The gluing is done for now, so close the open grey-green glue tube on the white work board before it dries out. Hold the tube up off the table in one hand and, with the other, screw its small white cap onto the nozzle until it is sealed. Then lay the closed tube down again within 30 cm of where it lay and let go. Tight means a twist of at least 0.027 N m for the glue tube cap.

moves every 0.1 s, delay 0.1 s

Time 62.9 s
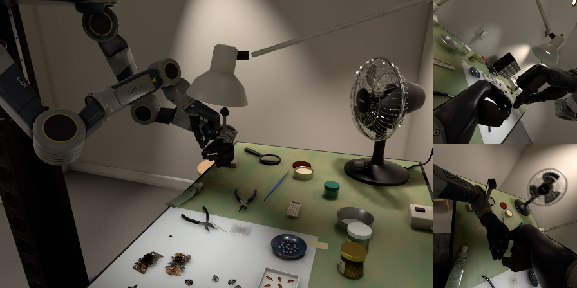C521 R488581469498600497590503544000t507540624i525552624m507544575r490542567l479540560e422551397 L488590469429495430430500571000t516456622i524448625m506451623r490457556l478458551e438568521

hold
Rt504500500
Rt503499499i498501500
Rt504500498i497501499
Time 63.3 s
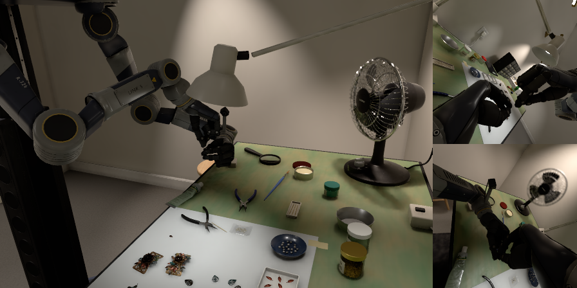C521 R488581469498600497590503544000t512542624i522549623m507544575r490542567l479540560e422551397 L488590469429495430430500571000t516456622i524448625m506451623r490457556l478458551e438568521

Rt505500498i497501499
Rt505501499i496500500
Rt506501499i497500500
hold
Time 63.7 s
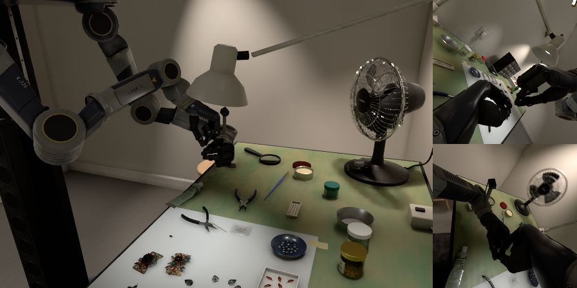C521 R488581469498600497590503544000t514540622i518551623m507544575r490542567l479540560e422551397 L488590469429495430430500571000t516456622i524448625m506451623r490457556l478458551e438568521

Rt503492502i498509502
Rt502489502i498512502
Rt500488502i498511502
Rt497493500i501506500
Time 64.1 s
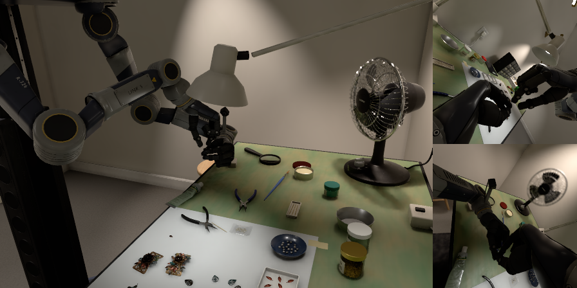C521 R488581469498600497590503544008t517531624i515562625m507544575r490542567l479540560e422551397 L488590469429495430430500571000t516456622i524448625m506451623r490457556l478458551e438568521

Rt491498500i507501500
Rt487503500i512497500
Rt487506500i512494500
Rt493507500i506493500
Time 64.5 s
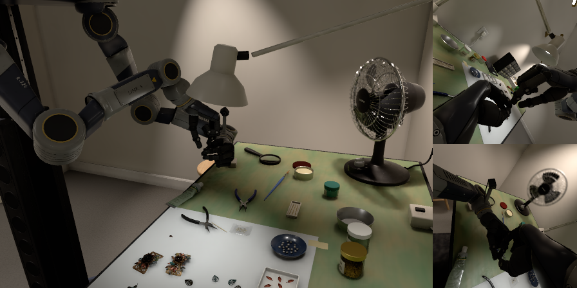C521 R488581469498600497590503544007t505530624i527561626m507544575r490542567l479540560e422551397 L488590469429495430430500571000t516456622i524448625m506451623r490457556l478458551e438568521

Rt501509500i499492499
Rt507510499i495490498
Rt508510498i494490497
Rt508504499i497495498
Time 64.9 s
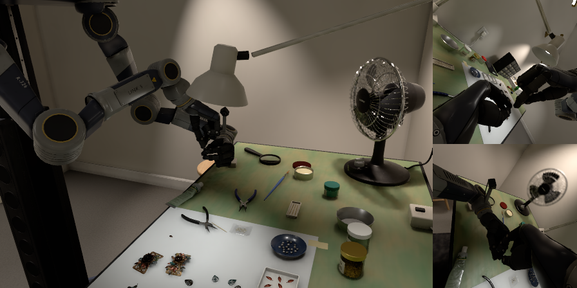C521 R488581469498600497590503544000t508542624i524550624m507544575r490542567l479540560e422551397 L488590469429495430430500571000t516456622i524448625m506451623r490457556l478458551e438568521

Ri498500500
Rt504498500i499502500
Rt504499500i498501500
Rt505499499i497501499
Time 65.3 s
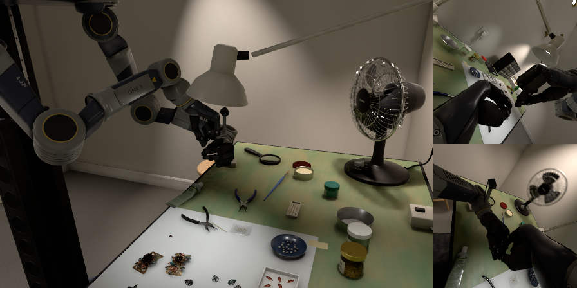C521 R488581469498600497590503544000t512542623i522550623m507544575r490542567l479540560e422551397 L488590469429495430430500571000t516456622i524448625m506451623r490457556l478458551e438568521

Rt505500499i496501500
Rt506500499i496500500
Rt506501499
hold
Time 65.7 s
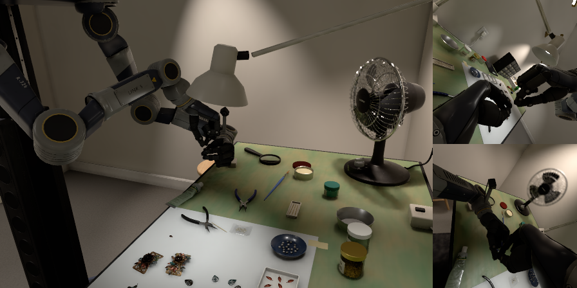C521 R488581469498600497590503544000t516540623i517552624m507544575r490542567l479540560e422551397 L488590469429495430430500571000t516456622i524448625m506451623r490457556l478458551e438568521

Rt501490502i498510502
Rt501488502i498513502
Rt499489502
Rt494495500i505505500
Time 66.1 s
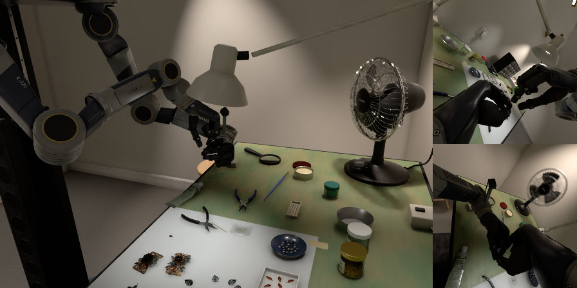C521 R488581469498600497590503544009t517529624i515563626m507544575r490542567l479540560e422551397 L488590469429495430430500571000t516456622i524448625m506451623r490457556l478458551e438568521

Rt488501500i510499500
Rt486505500i513495500
Rt491507500i509493500
Rt498508500i502492499
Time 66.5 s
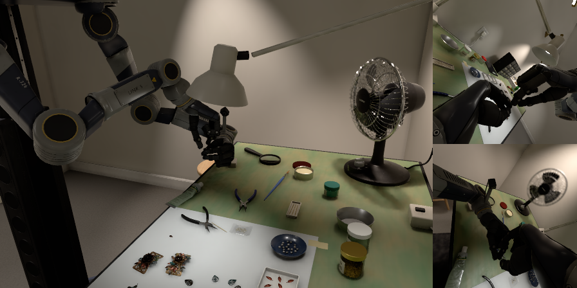C521 R488581469498600497590503544005t503532624i528560626m507544575r490542567l479540560e422551397 L488590469429495430430500571000t516456622i524448625m506451623r490457556l478458551e438568521

Rt505510499i496490498
Rt508510498i494490497
Rt508505499i496494498
Ri498498499
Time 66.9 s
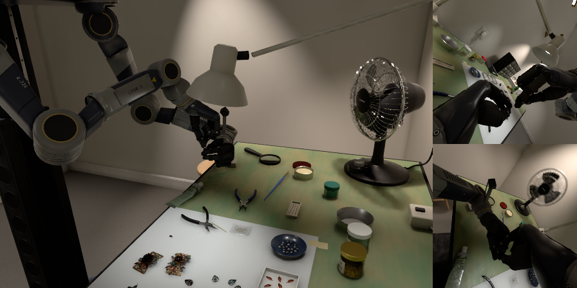C521 R488581469498600497590503544000t510543623i523549623m507544575r490542567l479540560e422551397 L488590469429495430430500571000t516456622i524448625m506451623r490457556l478458551e438568521

Rt503499500i498501500
Rt504499500i498501500
Rt504499499i497501500
Rt505500499i497501500
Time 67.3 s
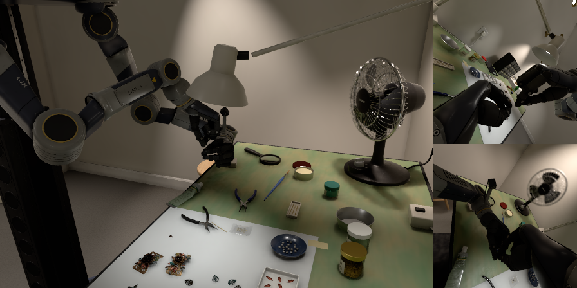C521 R488581469498600497590503544000t512542623i521550623m507544575r490542567l479540560e422551397 L488590469429495430430500571000t516456622i524448625m506451623r490457556l478458551e438568521

Rt506500499i497500500
Rt506501499i497500500
hold
Rt502491502i498509502
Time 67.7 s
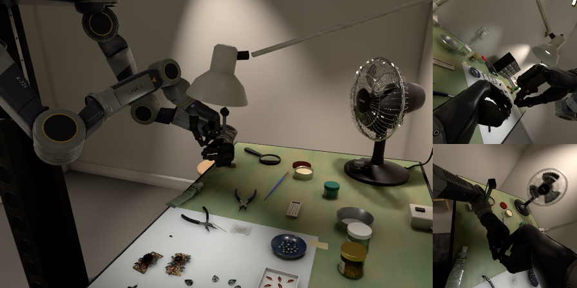C521 R488581469498600497590503544000t516540622i517552624m507544575r490542567l479540560e422551397 L488590469429495430430500571000t516456622i524448625m506451623r490457556l478458551e438568521

Rt501488502i498512502
R501502499i498511502
Rt496494500i502506500
Rt490499500i508501500
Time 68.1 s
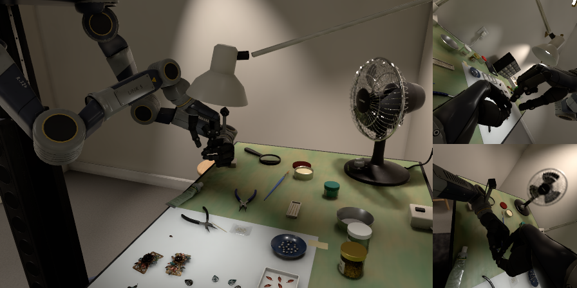C521 R488581469498600497590503544010t516528624i516563626m507544575r490542567l479540560e422551397 L488590469429495430430500571000t516456622i524448625m506451623r490457556l478458551e438568521

Rt486504500i512496500
Rt488506500i511494500
Rt495508500i505493499
Rt503509499i498492498
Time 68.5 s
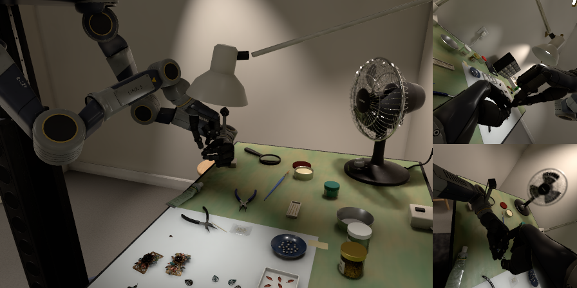C521 R488581469498600497590503544003t502533624i529558625m507544575r490542567l479540560e422551397 L488590469429495430430500571000t516456622i524448625m506451623r490457556l478458551e438568521

Rt508510499i495490498
Rt509506499i495492498
Rt506503500i497496499
Rt504500500
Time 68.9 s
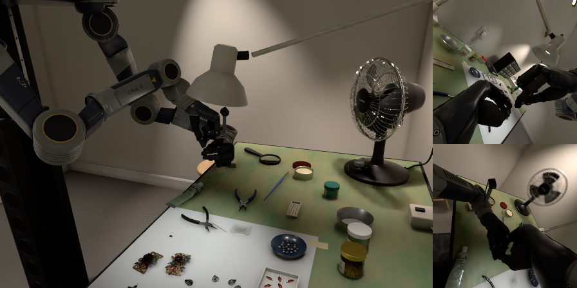C521 R488581469498600497590503544000t512542624i523549623m507544575r490542567l479540560e422551397 L488590469429495430430500571000t516456622i524448625m506451623r490457556l478458551e438568521

Ri499501500
Rt503500499i498501499
Rt503500499i497501499
Rt504500499
Rt504500499i497500500
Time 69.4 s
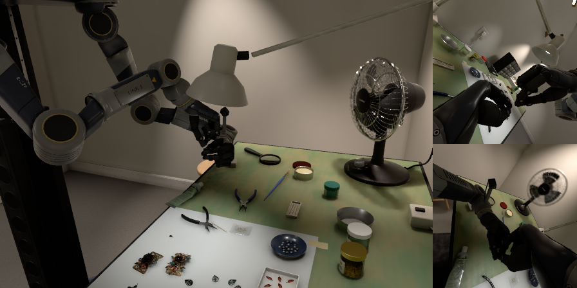C521 R488581469498600497590503544000t513541623i520551623m507544575r490542567l479540560e422551397 L488590469429495430430500571000t516456622i524448625m506451623r490457556l478458551e438568521

Rt505501499
Rt501491502i498509503
Rt499489502i499511503
Rt498488502i500511502
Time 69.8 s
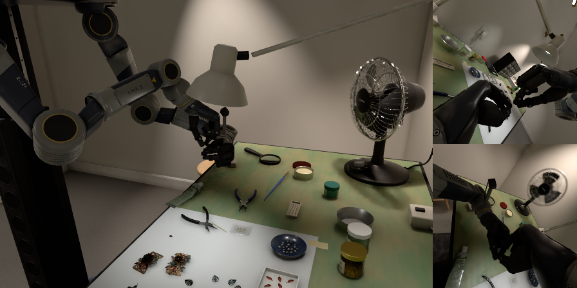C521 R488581469498600497590503544002t515534624i517558625m507544575r490542567l479540560e422551397 L488590469429495430430500571000t516456622i524448625m506451623r490457556l478458551e438568521

Rt497493500i502506500
R502502499t494498500i506501500
Rt490503500i509497500
Rt490506500i510495500
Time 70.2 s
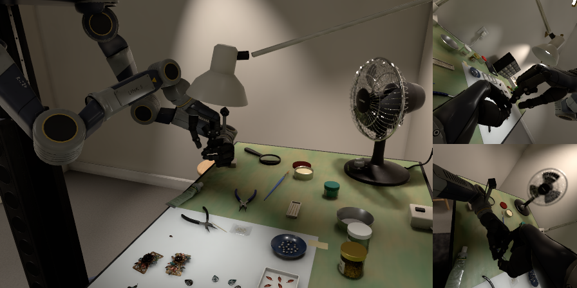C521 R488581469498600497590503544010t508528624i523563626m507544575r490542567l479540560e422551397 L488590469429495430430500571000t516456622i524448625m506451623r490457556l478458551e438568521

Rt494507500i505494500
Rt501508500i500493499
Rt506510499i495490498
Rt508510498i494490497
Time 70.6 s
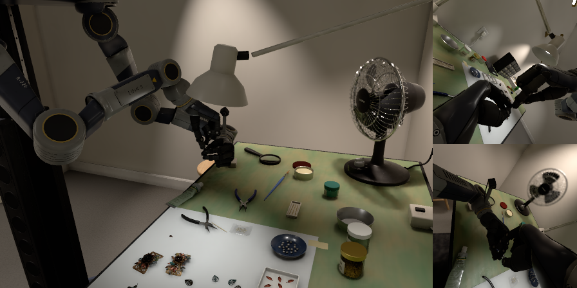C521 R488581469498600497590503544000t505538624i527554625m507544575r490542567l479540560e422551397 L488590469429495430430500571000t516456622i524448625m506451623r490457556l478458551e438568521

Rt507504499i496495498
Rt505501500
Ri500501500
Rt502499500i499501500
Rt503499500
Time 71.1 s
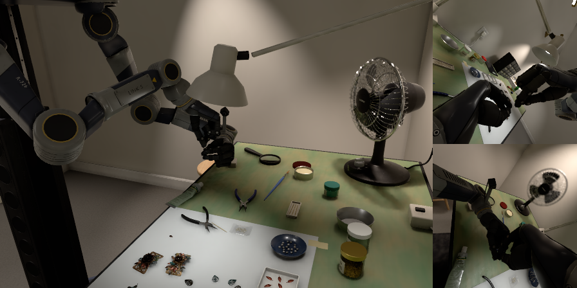C521 R488581469498600497590503544000t512542623i522550623m507544575r490542567l479540560e422551397 L488590469429495430430500571000t516456622i524448625m506451623r490457556l478458551e438568521

hold
Ri499501500
Rt503500499i498501500
hold
Rt500499499i500501500
Rt497493501i502507502
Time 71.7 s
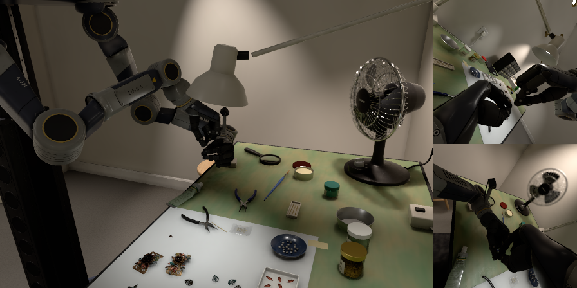C521 R488581469498600497590503544000t512541622i520551623m507544575r490542567l479540560e422551397 L488590469429495430430500571000t516456622i524448625m506451623r490457556l478458551e438568521

Rt495488502i503512503
Rt496489502i502511502
Rt500492501i499507501
Rt504496500i495503500
